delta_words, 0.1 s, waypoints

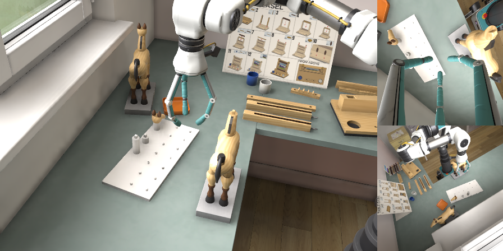R 25 605 839, 0 100 -1, 18 -1 -98, 45, tips 0 -29 200, 25 15 200, -25 14 200. Base. Camera 1535, 3 60 80, 100 -5 0

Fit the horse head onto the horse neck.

R left 48 down 37 away 93 ccw 13 tipleft 1 open 1t500500500i500501500m499500500 B500500500
